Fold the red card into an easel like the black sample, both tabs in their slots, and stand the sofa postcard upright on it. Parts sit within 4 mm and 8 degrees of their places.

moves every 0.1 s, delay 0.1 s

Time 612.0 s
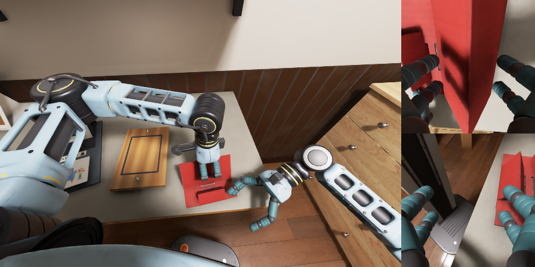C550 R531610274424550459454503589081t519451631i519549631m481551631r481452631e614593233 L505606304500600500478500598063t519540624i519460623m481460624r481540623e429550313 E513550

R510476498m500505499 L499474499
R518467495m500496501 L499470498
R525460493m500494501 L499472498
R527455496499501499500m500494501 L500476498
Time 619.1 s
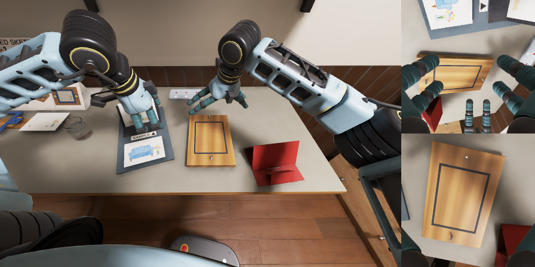C550 R515581345491596528597503522112t519406614i519595613m481592615r481406613e579551285 L467573325512594532476471593064t519540624i519460623m481460624r481540623e391545287 E513550

B461559516
R502499499 B462557515
B464553514
B468549512
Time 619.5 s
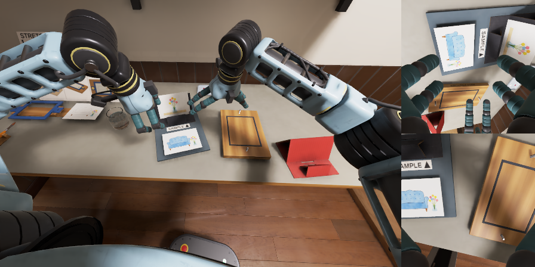C550 R516581345491596528597503522112t519406614i519595613m481592615r481406613e583551286 L467573325512594532476471593064t519540624i519460623m481460624r481540623e395545289 E513550

B472543511
B476537510
B480530508
B485522506
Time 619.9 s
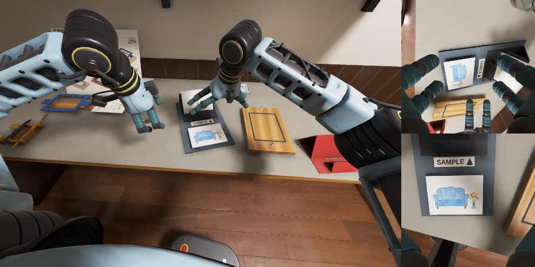C550 R516581346491596528597503522112t519406613i519595613m481592615r481406613e580551286 L468573325512594532476471593064t519540624i519460623m481460624r481540623e392545288 E513550

B491514504
B496506502
hold
hold
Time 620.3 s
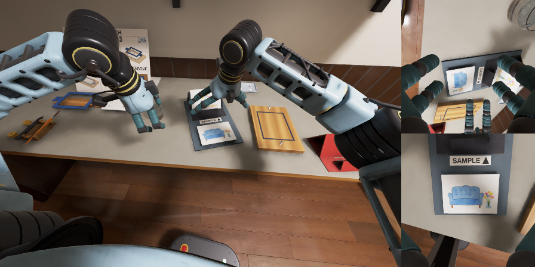C550 R516581346491596528597503522112t519406613i519595613m481592615r481406613e580551286 L468573325512594532476471593064t519540624i519460623m481460624r481540623e392545288 E513550

hold
hold
hold
L500499498
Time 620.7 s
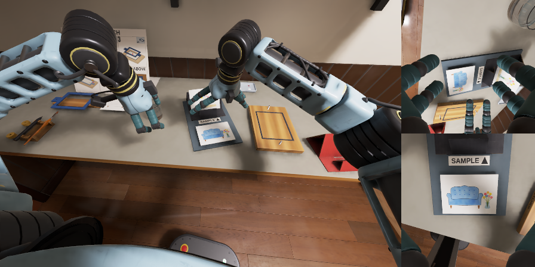C550 R515581346491596528597503522112t519406613i519595613m481592615r481406613e579551286 L467573325512594532476471593064t519540624i519460623m481460624r481540623e391545287 E513550

hold
hold
R501515500495500498500t500506504i500494504m500495503r500506504
R500531502490500497500
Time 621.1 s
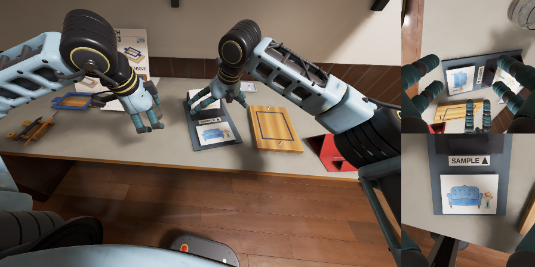C550 R515581346491596527597503522112t519408615i519593614m481591616r481408614e578551286 L467573325512594532476471593064t519540624i519460623m481460624r481540623e391545287 E513550

R499544503485500495500t500505503m500496503r500506504
R499548504484500495500t500501501i500499501m500498501r500502501
R499549504484500495500i500499501m500501500
R500547503485500495500m500501500
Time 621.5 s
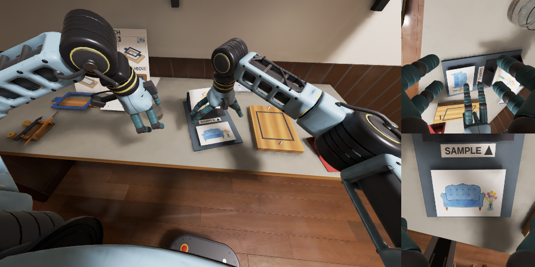C550 R515596347496599510598501522112t519413618i519589617m481587619r481414619e570555287 L467573325512594532476471593064t519540624i519460623m481460624r481540623e391545287 E513550

R500534501489500496500i500498501m500500499
R501518500m500499500
hold
hold
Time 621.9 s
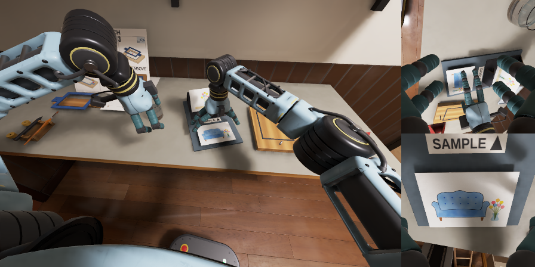C550 R515605347500600500598500522112t519413619i519587618m481586619r481414619e563558288 L467573325512594532476471593064t519540624i519460623m481460624r481540623e391545287 E513550

hold
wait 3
R500499499
hold
hold
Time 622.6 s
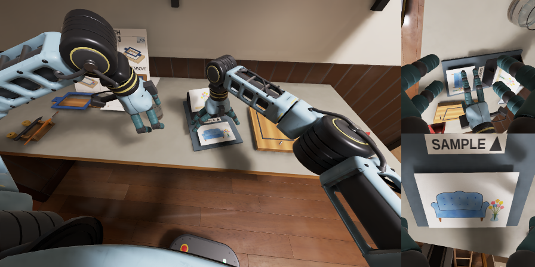C550 R515605348500600500598500522112t519413619i519586619m481586619r481414619e563558288 L467573325512594532476471593064t519540624i519460623m481460624r481540623e391545287 E513550

R501499499
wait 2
R501506498i500498501m500498501r500502501
R500512498
R500518497
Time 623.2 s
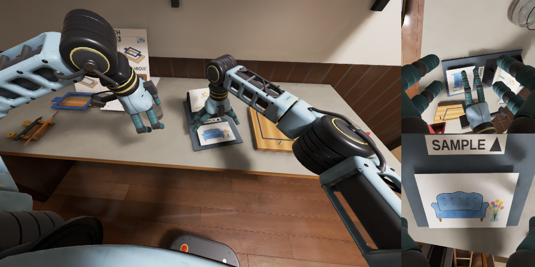C550 R515606348500600500598500522112t519413619i519585619m481585619r481415619e563559288 L467573325512594532476471593064t519540624i519460623m481460624r481540623e391545287 E513550

R500518497i500499501m500499501r500501501
R500517497i500499501r500501501
R500514498
R501509498
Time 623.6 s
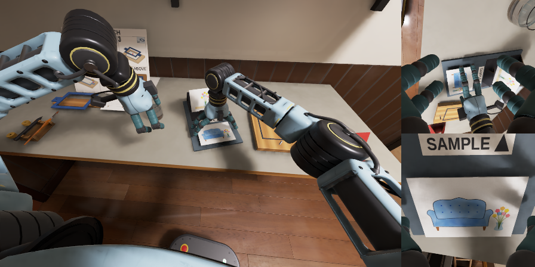C550 R515612347500600500598500522112t519413619i519584620m481583620r481417620e563561287 L467573325512594532476471593064t519540624i519460623m481460624r481540623e391545287 E513550

R501505498
hold
Rt500504502i500496502m500496502r500503502
Rt500511507i500489507m500489507r500511507
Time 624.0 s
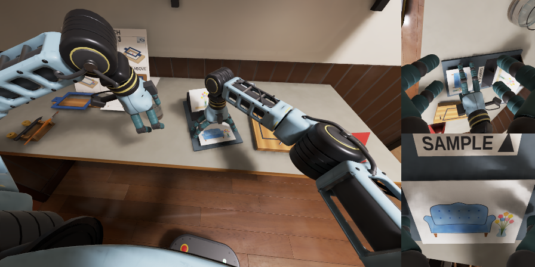C550 R515614347500600500598500522112t519413619i519583621m481583621r481417621e563562287 L467573325512594532476471593064t519540624i519460623m481460624r481540623e391545287 E513550

Rt500511507m500489507
Rt500510506i500487508m500487508r500512507
Rt500505503i500497501m500497501r500504502
Rt500503501i500497501m500497501r500504502
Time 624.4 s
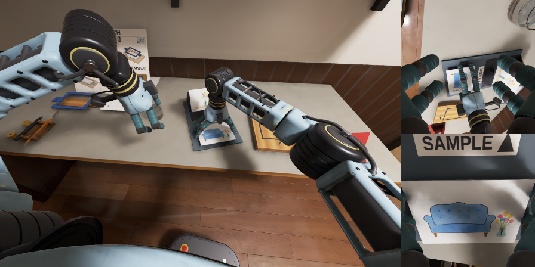C550 R515613347500600500598500522112t519423625i519577625m481577625r481423625e563562287 L467573325512594532476471593064t519540624i519460623m481460624r481540623e391545287 E513550

hold
R501497499t500502501i500496502m500496502
R501493499
R501486499e499491501
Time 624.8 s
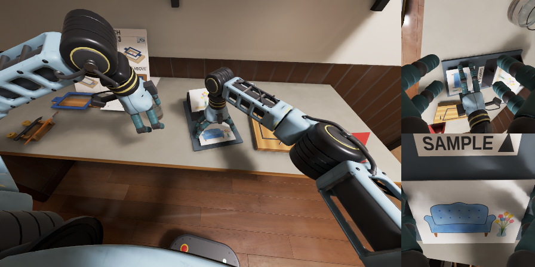C550 R515613347500600500598500522112t519423625i519577624m481577624r481423625e563562287 L467573325512594532476471593064t519540624i519460623m481460624r481540623e391545287 E513550

R501478498e500488501
R501465498e498482502
R501453499e497476501
R500445499
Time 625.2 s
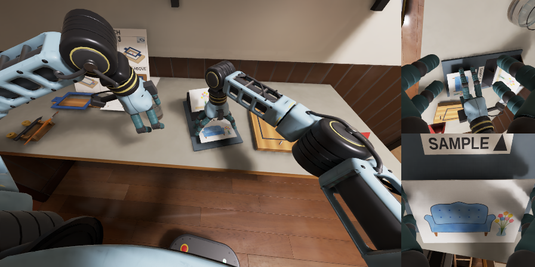C550 R515606347500600500598500522112t519423625i519577625m481577624r481423625e563557288 L467573325512594532476471593064t519540624i519460623m481460624r481540623e391545287 E513550

R500444498
R500458498
hold
hold
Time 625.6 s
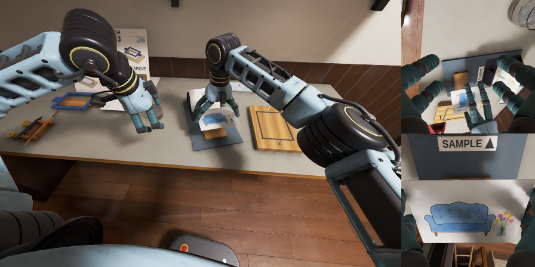C550 R515589347500600500598500522112t519423625i519577625m481577624r481423625e561549288 L467573325512594532476471593064t519540624i519460623m481460624r481540623e391545287 E513550

hold
hold
hold
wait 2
R501500497
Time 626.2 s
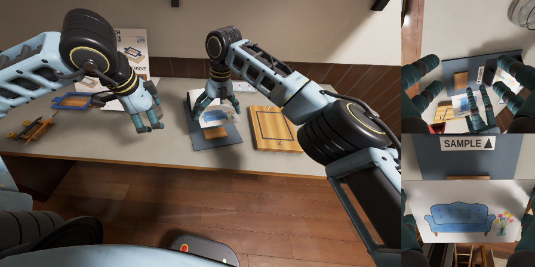C550 R515588347500600500598500522112t519423625i519577625m481577624r481423625e561549288 L467573325512594532476471593064t519540624i519460623m481460624r481540623e391545287 E513550

hold
hold
hold
R522498490506501501500
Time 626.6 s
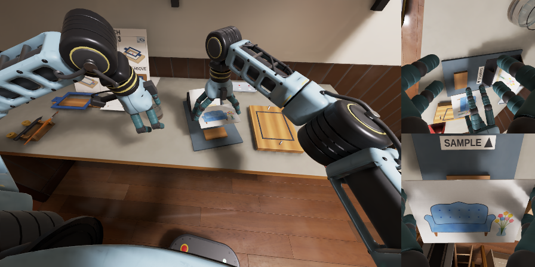C550 R515589347500600500598500522112t519423625i519577625m481577624r481423625e561549288 L467573325512594532476471593064t519540624i519460623m481460624r481540623e391545287 E513550

R542498481512501502500
R560496472517502503500e593517479
R566495467518502503500e592515468
R566492466518502503500e585510459
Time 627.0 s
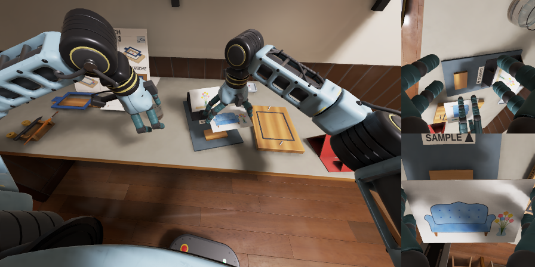C550 R530588341497599516598499520112t519423625i519577625m481577624r481423625e586554283 L467573325512594532476471593064t519540624i519460623m481460624r481540623e391545287 E513550

R564491467518502502500
R564490467517503502500
R565490469517503502500
R566490472517503502500
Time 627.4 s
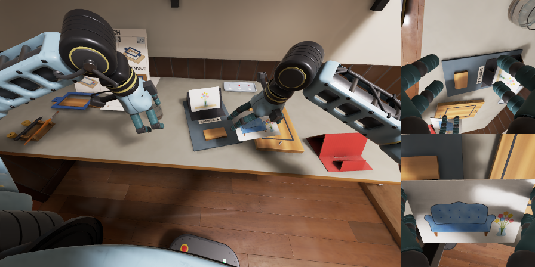C550 R550585332495593536598498517112t519423625i519577625m481577624r481423625e610557267 L467573325512594532476471593064t519540624i519460623m481460624r481540623e391545287 E513550

R567491477518502502500
R568491486517502502500
R569492494517502502500
R570492498516502502500
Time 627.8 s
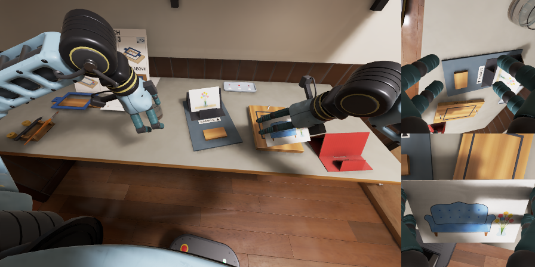C550 R572582327493584554599498515112t519423625i519577625m481577624r481423625e624558244 L467573325512594532476471593064t519540624i519460623m481460624r481540623e390545287 E513550

R570493498516502501500
R570493493515503501500
R568494487515503501500
R567494479515503502500
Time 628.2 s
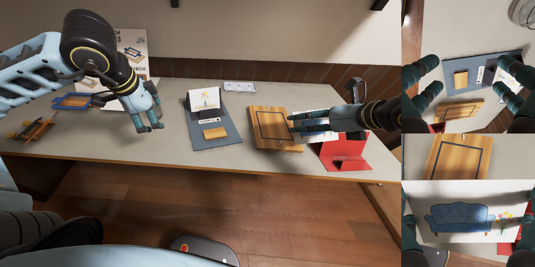C550 R591580327493575566599498512112t519423625i519577625m481577624r481423625e628556227 L467573325512594532476471593064t519540624i519460623m481460624r481540623e390545287 E513550

R564494472515502501500
R561494465516502502500e484475428
R557496460516502501500e478478432
R551505456517503502500
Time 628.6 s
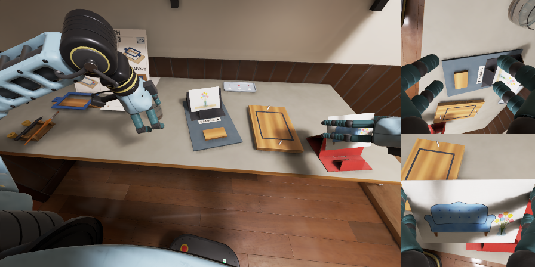C550 R614578317493561579599499510112t519423625i519577625m481577624r481423625e624547197 L467573325512594532476471593064t519540624i519460623m481460624r481540623e390545288 E513550

R546516453517503502500
R541524448518503502500
R535527448519503502500
R523520461514503502500
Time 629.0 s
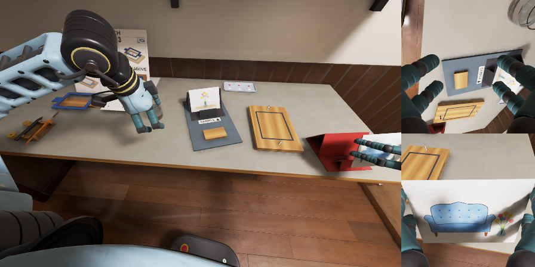C550 R629584302494544590600499507112t519423625i519577625m481577624r481423625e615548179 L467573325512594532476471593064t519540624i519460623m481460624r481540623e391545288 E513550

R510513479
R501505493503500500500
R499502499
hold
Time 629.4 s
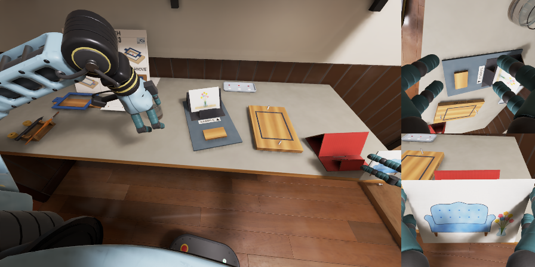C550 R631587297495537593600500505112t519423625i519577625m481577624r481423625e611555174 L467573326511594532476471593064t519540624i519460623m481460624r481540623e391545288 E513550

hold
hold
R498500515
R496502532
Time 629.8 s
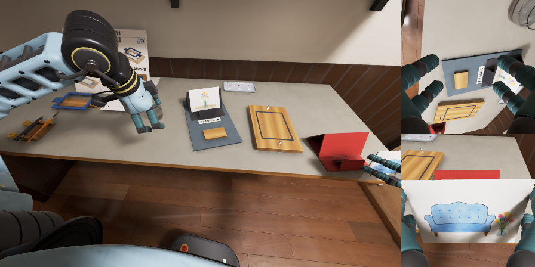C550 R631587298495537593600500506112t519423625i519577625m481577624r481423625e611555175 L467573326511594532476471593064t519540624i519460623m481460624r481540623e391545288 E513550

R495504545501500500500
R495506547502501500500
R496508543503501500500
R496510537503501500500
